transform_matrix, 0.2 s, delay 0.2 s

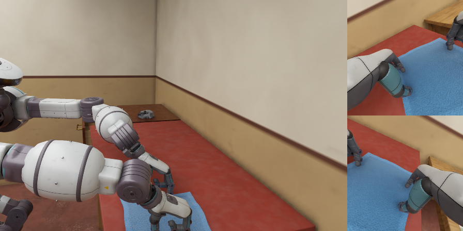R 945 -545 822, -4 16 -99, 99 16 -1, 37, tips 21 19 153, 21 97 155, 9 55 93. L 906 -336 822, 3 -18 -98, -99 -16 0, 36, tips 22 -19 153, 22 -97 155, 9 -54 93. Base. Camera 889 -1244 1379, 7 96 -26, 100 -6 4
right matrix: -0.154 0.987 -0.036 0.945 0.974 0.158 0.162 -0.545 0.166 -0.010 -0.986 0.822; gripper: 0.037; thumb: 0.021 0.019 0.153; index: 0.021 0.097 0.155; middle: 0.009 0.055 0.093
left matrix: 0.161 -0.987 0.028 0.906 -0.970 -0.163 -0.183 -0.336 0.185 0.003 -0.983 0.822; gripper: 0.036; thumb: 0.022 -0.019 0.153; index: 0.022 -0.097 0.155; middle: 0.009 -0.054 0.093
base: 0.000 0.000 0.000

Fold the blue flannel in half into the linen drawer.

right matrix: -0.152 0.987 -0.047 0.946 0.974 0.158 0.161 -0.544 0.167 -0.021 -0.986 0.818; gripper: 0.031; thumb: 0.022 0.024 0.153; index: 0.022 0.093 0.155; middle: 0.009 0.055 0.092
left matrix: 0.164 -0.986 0.010 0.907 -0.970 -0.163 -0.178 -0.336 0.177 0.019 -0.984 0.817; gripper: 0.031; thumb: 0.022 -0.024 0.153; index: 0.022 -0.093 0.155
